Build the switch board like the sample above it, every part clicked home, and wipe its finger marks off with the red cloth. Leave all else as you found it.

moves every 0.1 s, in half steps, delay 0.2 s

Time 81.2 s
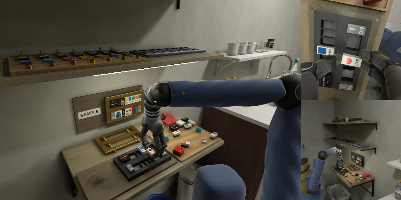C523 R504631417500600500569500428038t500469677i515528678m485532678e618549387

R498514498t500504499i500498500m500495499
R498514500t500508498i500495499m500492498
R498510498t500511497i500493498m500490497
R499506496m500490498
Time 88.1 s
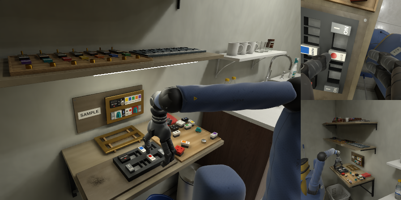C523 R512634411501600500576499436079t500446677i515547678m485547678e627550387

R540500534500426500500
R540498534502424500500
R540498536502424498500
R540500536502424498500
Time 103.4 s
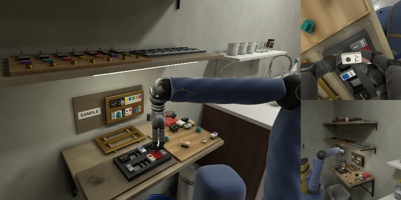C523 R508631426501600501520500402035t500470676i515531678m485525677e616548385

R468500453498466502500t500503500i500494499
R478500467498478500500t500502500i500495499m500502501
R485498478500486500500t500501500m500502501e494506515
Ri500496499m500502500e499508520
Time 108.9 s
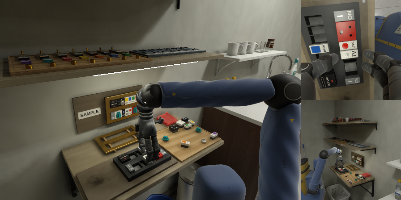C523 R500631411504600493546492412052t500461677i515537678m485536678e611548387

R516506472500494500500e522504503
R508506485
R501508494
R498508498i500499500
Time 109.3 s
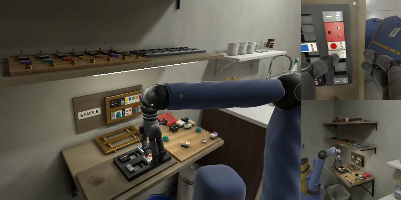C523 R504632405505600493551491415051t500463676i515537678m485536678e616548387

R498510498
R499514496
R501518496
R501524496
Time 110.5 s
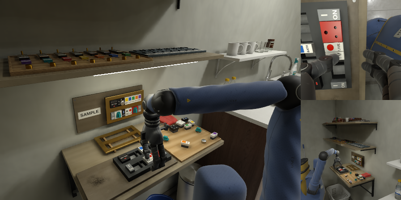C523 R505636404501600498551497414051t500463675i515536678m485536678e619550391

R501530496489500492500t500494504i500506500m500506500
R501514496493500495500t500485503i500512500m500512500
R498496498498500498500t500483503m500511500
R498488502498498500500t500481502i500507500
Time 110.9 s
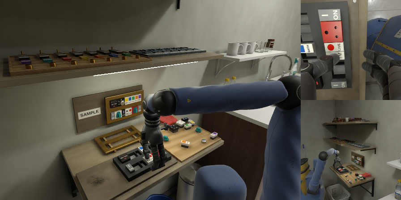C523 R505635404501600499551498414056t500462677i515541678m485541678e620550391

R501486504498496500500t500489500
R509490519498488498500t500501498
R515494536500478498500t500506498
R524498562500464500500e509498495
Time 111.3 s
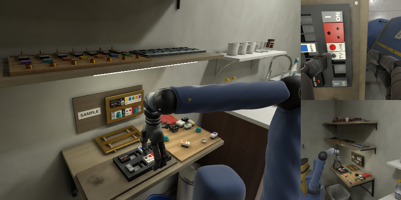C523 R506633407501600499555499416079t500445678i515547678m485547678e620550389

R533498583500452500500e511504506
R541500598500446500500
R542500605502442498500
R544498607504440501500
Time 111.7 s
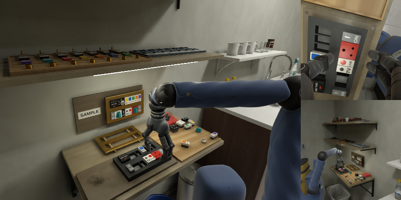C523 R512633424501600498579498438074t500450677i515547678m485547678e622550388

R544498607504438501500
R546498609502438500500
R544498607502440498500e470488480
R542498607504440499500e466488483
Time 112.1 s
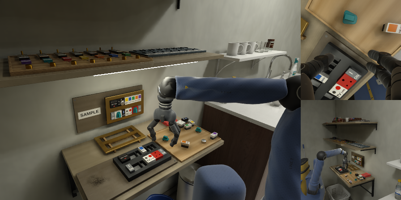C523 R522633447501600498598499479074t500451677i515547678m485547678e621548385

R544496607504440501500
R542496605504442501500e475506521
R539498598504446501500e482516546
R533500585502452498500e487520553
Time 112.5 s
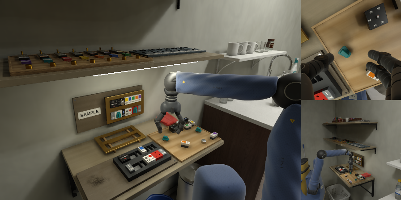C523 R532633470500600499597500523074t500451677i515547678m485547678e614547385

R529498571502460498500e487518549
R521498551502470498500e491516539
R515498536502478498500e491512525
R507502521502486498500e495510520
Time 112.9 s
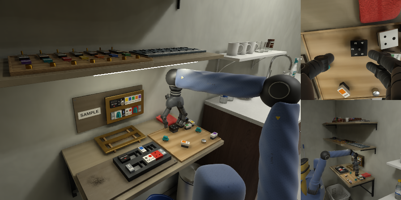C523 R538633486500600499586500551074t500451677i515547678m485547678e611551394

R501504508e502508518
R500504500500498500500
hold
R498498498
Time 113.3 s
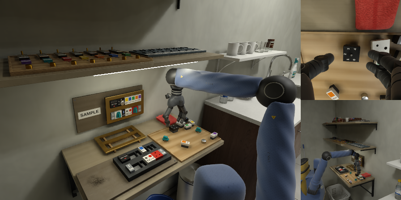C523 R539634489500600499582500557074t500451677i515547678m485547678e611552397

hold
hold
hold
R498512500502500500500t500508500i500492500m500492500
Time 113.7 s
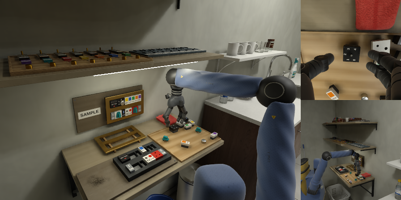C523 R539634489500600499582500557074t500451677i515547678m485547678e611552397

R498526500t500512500i500488500m500488500
R500532500t500512500i500488500m500488500
R498528500t500512500i500488500m500488500
R498520498t500503500i500498500m500498500
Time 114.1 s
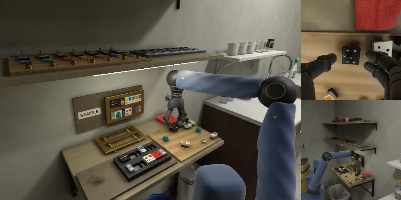C523 R539639490500600500582500557054t500461677i515538678m485538678e615554400

R498510498t500508498i500494499m500494499
Rt500501500i500499500m500499500
Rt500508498i500494499m500494499
Rt500513497i500490498m500490498
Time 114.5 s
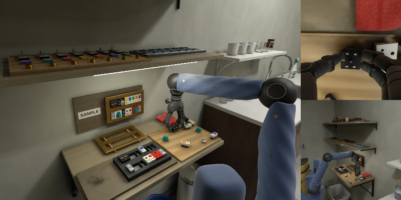C523 R539642490500600500582500557042t500467676i515532678m485532678e617555402

Rt500518495i500487497m500487497
hold
Rt500517495i500486497m500486497
hold
R497496495
R491488489500506500500i500486496m500486496
R483478479500512500500
R469462463502522500500
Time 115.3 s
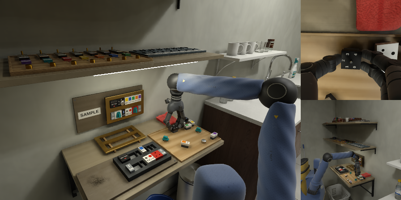C523 R539642489500600500583500555039t500469676i515531678m485531678e617555402

R455454447502532500500
R441458429500544500500
R432470420498552500500
R425484413498556500500e483496494
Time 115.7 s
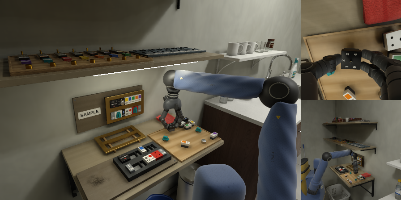C523 R530634479500600501594500535039t500469676i515531678m485531678e614553398

R421494411500558500500e483496492
R422496409500558500500e482500498
R422498409498558502500e478498495
R423498411498556502500e478500501
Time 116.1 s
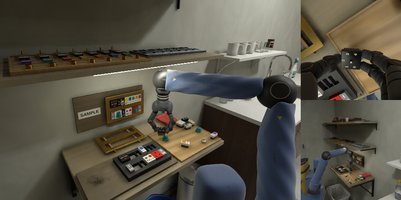C523 R514632460501600502600499493039t500469676i515531678m485531678e610552396

R423496411498556502500e474498498
R423498411498556502500e470498498
R427498413500554502500e469504506
R434498422500550502500e468506510
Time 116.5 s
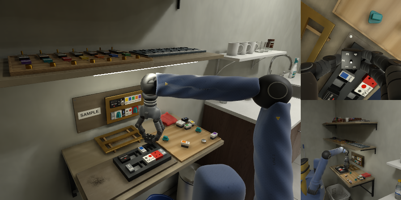C523 R498632441501600501588500453039t500469676i515531678m485531678e603550394

R442500434498544502500e470500496
R453498445498536502500e475498495
R462498454500528502500
R473500472500518502500
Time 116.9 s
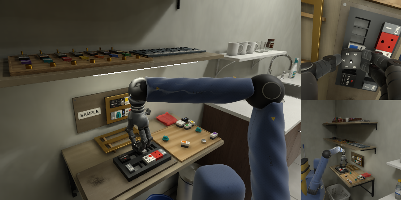C523 R486632426501600501568500427039t500469676i515531678m485531678e596550392

R484500482498510500500
R491500489498504500500
hold
hold
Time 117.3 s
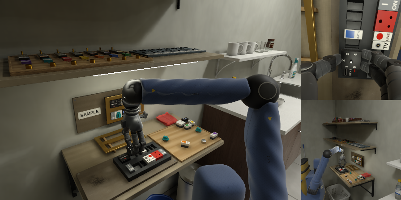C523 R482632422501600500561500420039t500469676i515531678m485531678e594551394

hold
R500504498500502500500
R500510498
R500512500
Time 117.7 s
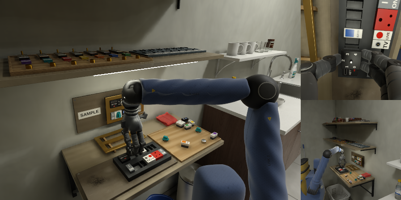C523 R482633422500600500560500420039t500469676i515531678m485531678e594551395

R498510500
R498506498
hold
hold
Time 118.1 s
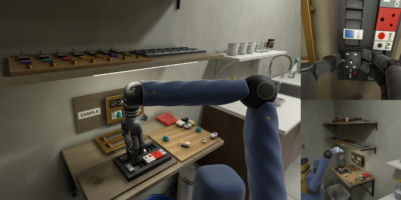C523 R482635422500600500560500420039t500469676i515531678m485531678e595552397

hold
R501498496
R501498496498500500500
R501500496
R498502498
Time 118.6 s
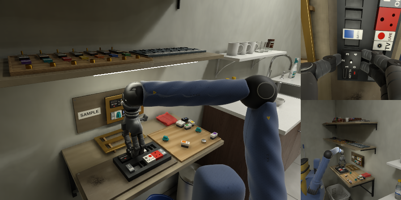C523 R483635422500600500560500420039t500469676i515531678m485531678e595552397

R498506498
R498508498
R498508498
R498508498
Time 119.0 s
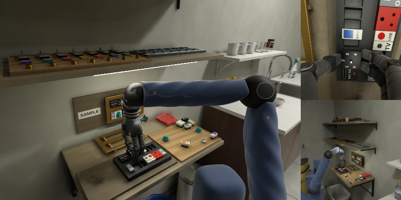C523 R483636422500600499560499420039t500469676i515530678m485530678e595553398

hold
hold
hold
Rt500513496i500490497m500490497
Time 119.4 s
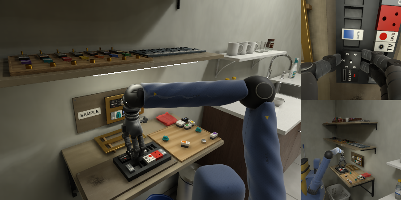C523 R482638422500600499560499420039t500469676i515530678m485530678e595553400

Rt500504499i500497499m500497499
Rt500499500i500501500m500501500
R498496498t500498500i500502500m500502500
R499480496502500500500t500497500i500503500m500503500
R498466498t500496500i500504500m500504500
R496462499505498505500
R493468505507500505500
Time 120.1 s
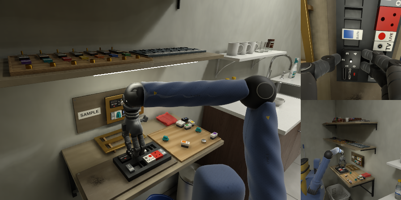C523 R483634422500600500560500420046t500465677i515534678m485534678e595552397

R485480518509500505500t500499500
R474492527509500505500t500499500i500501500m500501500
R474502527505500505500
R481506520504500503500
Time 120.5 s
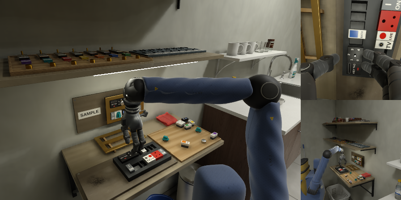C523 R479630426496600506560507420050t500463677i515536678m485536678e595551395

R489510509
R496512501
R498512498
R501512496
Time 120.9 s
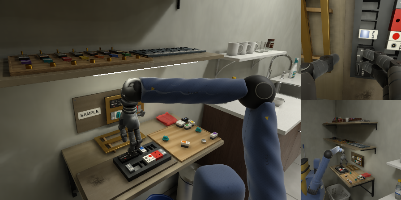C523 R477632429495600507560509421051t500462677i515536678m485536678e593552397

R501514494
R503516492
R503518490
R503526492e512508516
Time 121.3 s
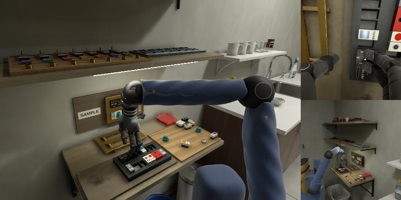C523 R478635428495600507560509421050t500462677i515535677m485535677e595553400

R501532492i500505502m500505502
R501534492i500508503m500508503
R499534496i500511505m500511505
Ri500514506m500514506
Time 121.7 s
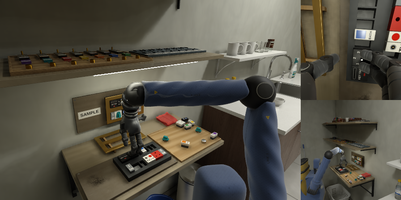C523 R479636427495600506560508421042t500462677i515528674m485528674e595553400

Ri500517507m500517507
Ri500519507m500519507
R498530498t500497500i500524507m500524507
R498514498t500489500i500535505m500535505
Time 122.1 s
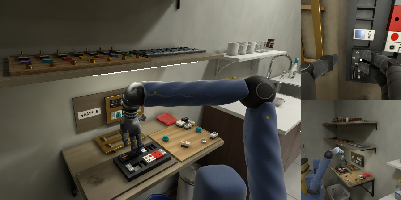C523 R479636427496600505560507421043t500462677i515528675m485528675e595553400

R501498496500500500500t500489500i500539504m500539504
R503498494497500495500i500541502m500541502
R504502499493502495500i500531499m500531499
R509496509491508495500i500497499m500497499
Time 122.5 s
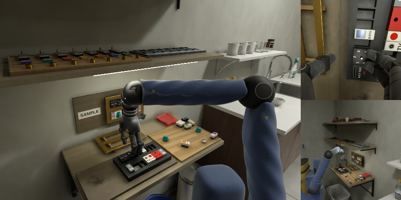C523 R479635427498600503560504420085t500452677i515560680m485560680e593553398

R519494521493514495500i500482499m500482499e493490481
R537494539495524495500i500480499m500480499e509488477
R557494558496536497500m500488499e528496500
R570496576498544500500i500495500e539506521
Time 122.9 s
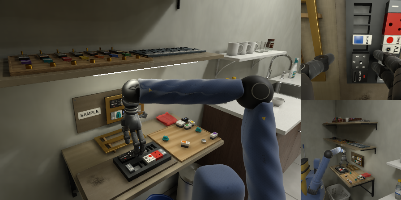C523 R484635432501600497552497414079t500451676i515553678m485553678e592552395

R577498585498548498500e537500507
R579494585496550497500e534500501
R578492581498552498500i500499500m500499500e533506512
R581496586498552500500e531504506
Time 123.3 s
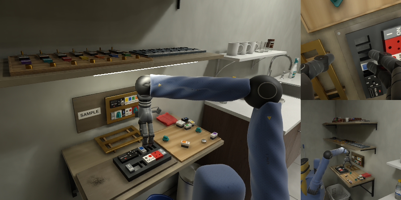C523 R500634449500600494519494402075t500451677i515548678m485549678e601552397

R581496588498552500500e526502503
R581494584498552500500e524506513
R580494583498550500500e521510521
R579496585498550500500e515506512
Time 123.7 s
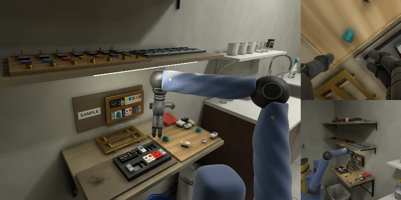C523 R517633468497600492481491402075t500451677i515548678m485548678e608553400

R578494583498550500500e512506514
R573494574498546500500
R564496567500540500500
R551496555500534500500
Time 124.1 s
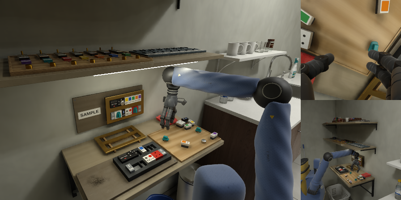C523 R534632486493599490447488416074t500451677i515548678m485548678e613555403

R541496542500526498500e501506510
R527498528500518498500e494500501
R514498516500510500500e496500499
hold
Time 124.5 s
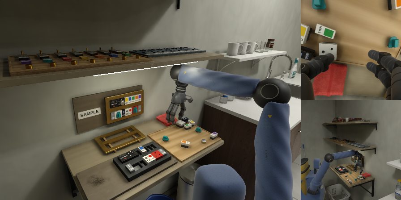C523 R543632496491599491431487428074t500451677i515548678m485548678e614557406

R502500500502502498500
hold
hold
hold
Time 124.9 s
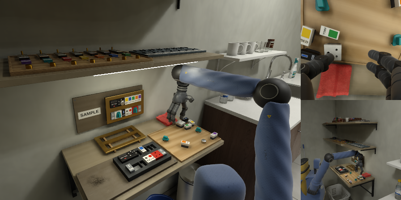C523 R544632497491599492430488430074t500451677i515548678m485548678e614557405

hold
R496508497
R496518497500498500500
R498520500
R496516497
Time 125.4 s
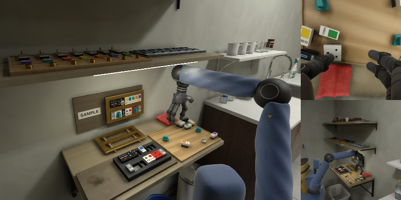C523 R544634497491599492430488430074t500451677i515548678m485548678e616557407

R493508489
R493502481
R493502477
R495500477
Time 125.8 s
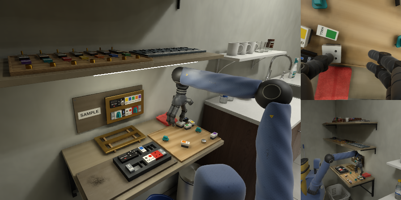C523 R544636496492599492430489429076t500450676i515548678m485548678e618558407

R496490483t500502500
R499482494
R511480508503500496500
R524486519507500493500
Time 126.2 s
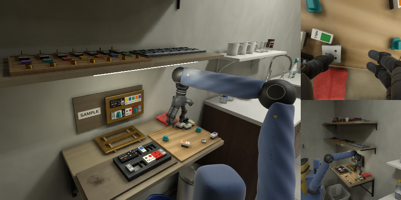C523 R543635493491599492430488429074t500451676i515548678m485548678e619557406

R529494524509500491500
R529498526510500489500
R522500519507500491500
R511498510505500495500
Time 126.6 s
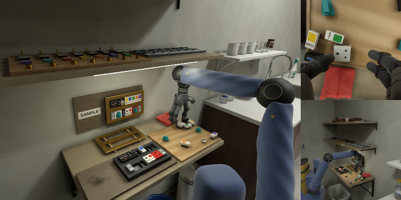C523 R549634498497600498430496429074t500451676i515548678m485548678e615555403

R505498505
hold
hold
hold
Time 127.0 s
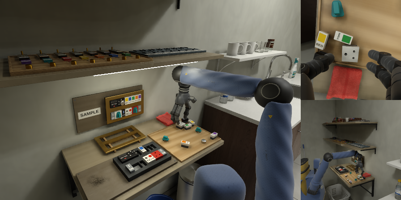C523 R551634500500600499430499429074t500451676i515548678m485548678e614555403

R500512498502502498500t500508500i500492500m500492500
R502528498t500512500i500488500m500488500
R502534500t500512500i500488500m500488500
R500528498t500512500i500488500m500488500e520510517
R498518498t500501500i500499500m500499500e513508510
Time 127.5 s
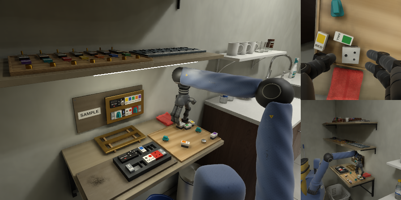C523 R552638501500600500429500429058t500460676i515540678m485540678e617557406

R499512496t500507498i500494499m500495499
Rt500513497i500489498m500490498
Rt500519495i500485497m500485497
Ri500487497
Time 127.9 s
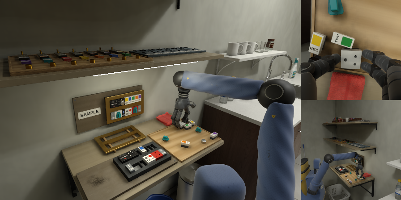C523 R552642501500600500429501429043t500468676i515533678m485533677e619558407

Rt500516495i500486496m500487497
Rt500516495
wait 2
R498494498
R498480498
R498464498
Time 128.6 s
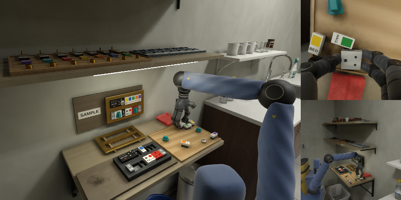C523 R552642501500600500429500429039t500470676i515531678m485531678e619558406

R497452495
R495450491500498500500
R483466476500492500500
R469484458500482498500
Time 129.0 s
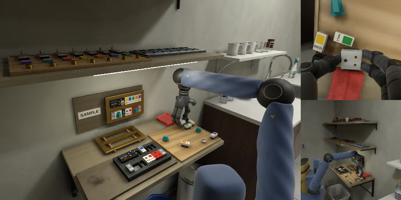C523 R552635500500600500429500429039t500470676i515531678m485531678e614555402

R455494433500472498500
R441496411500464500500e513484463
R437496401500460500500
R433496398500458500500
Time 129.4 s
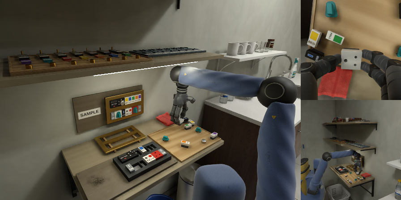C523 R544632490501600501441501419039t500470676i515531678m485531678e615552395

R429498398498456500500e521498495
R431498398498456502500e518500500
R435498400498456502500
R431496396498456502500
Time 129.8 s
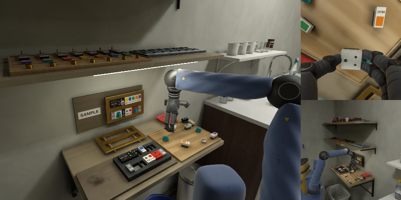C523 R530632468501600501469501405039t500470676i515531678m485531678e618550391

R431496396498458500500e497498494
R431498398498458500500e496504512
R431498398498456502500
R431498398498456502500
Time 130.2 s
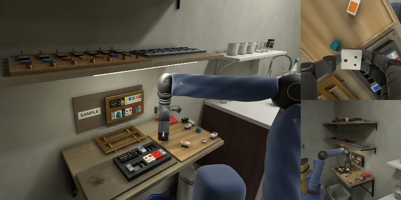C523 R516632446501600501501501400039t500470676i515531678m485531678e616549388

R431496398498458502500
R433498398498458500500e474504513
R436498405498460500500e473506519
R443498416498464502500
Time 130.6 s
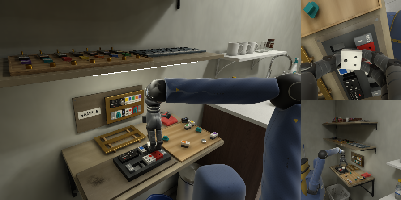C523 R502632425501600501533501405039t500470676i515531678m485531678e611548387

R453496429498470502500
R463498445498476502500
R473500462498484500500
R483500476498490500500e490506517
